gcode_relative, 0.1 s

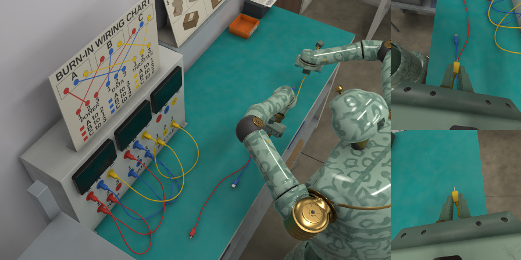R 592 -477 90, 27 -61 -74, -92 -40 1, 14. L 463 18 86, -6 66 -75, 100 9 0, 14. Base. Camera -47 835 1369, 45 -43 -78, -69 -72 0

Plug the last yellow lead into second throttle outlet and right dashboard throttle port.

T1 G91 G1 X0.7 Y7.4 Z19.3 A0.0 B0.0 C3.6 S0.0
T2 G91 G1 X3.9 Y4.1 Z17.7 A0.2 B0.3 C-4.1 S0.0
